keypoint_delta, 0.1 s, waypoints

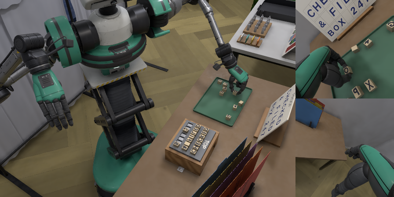R -291 589 561, 0 100 0, 48 0 -88, 96, tips 15 -12 123, 21 106 124, 4 106 125, -13 107 122, -28 104 102. L 399 924 978, 0 100 -1, -78 1 62, 6, tips 15 -31 124, 16 -60 125, 6 -44 70, -10 -40 62, -21 -40 56. Base. Camera 954, -3 70 72, 100 5 0

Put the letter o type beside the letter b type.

R501500500499500500500501501t500500500i500500500m500500500r500500500 L491430490503500496493500504t501488496i502512496m500500496r500499496l500500497 B500500500
